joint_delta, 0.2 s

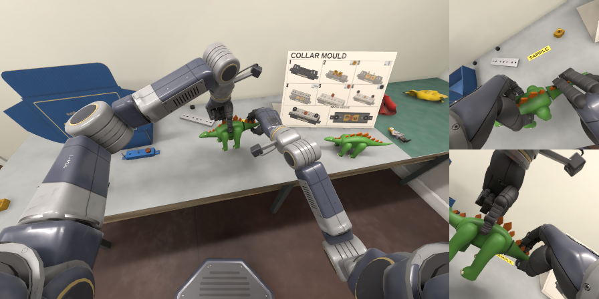R joints 43 31 -57 113 17 -48 16, 576 -102 938, 62 26 -74, 72 20 67, 17, tips 15 28 125, 24 62 126, 6 58 125, -10 43 56, -22 42 51. L joints 7 92 -73 68 68 -99 78, 553 -10 948, -27 -19 -94, -89 -31 32, 23, tips 15 -20 124, 15 -72 125, 6 -46 62, -10 -43 56, -22 -42 51. Torso joints 468. Base. Head 0 49. Camera 112 0 1326, 66 0 -75, 0 -100 0

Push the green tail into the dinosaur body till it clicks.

R498500500500499499501484t502520494i498489496m499492496r500499500l501499501 L500501500500500499500485t505460485i508544479m500500500r500501500l500500500 B500500500 E501500
